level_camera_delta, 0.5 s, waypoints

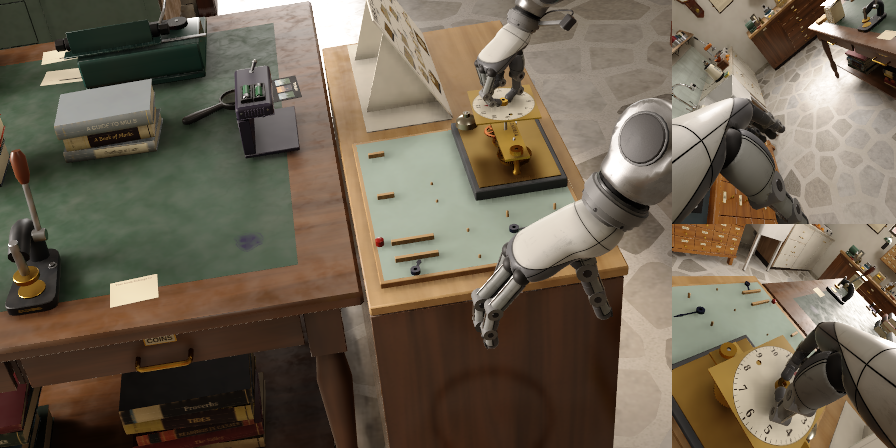R 199 1029 1698, 1 100 0, -88 1 -47, 2, tips 18 38 122, 19 65 122, 7 49 68, -11 46 61. L 128 738 783, 0 100 0, 100 0 9, 104, tips 9 10 133, 25 -112 135, 6 -113 135, -11 -113 131. Base. Camera 1172, -8 60 79, 99 13 0

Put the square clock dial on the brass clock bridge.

R501510500501497499498t503527486i505476486m500500500r500500500 L500500500500500500500 B500500500
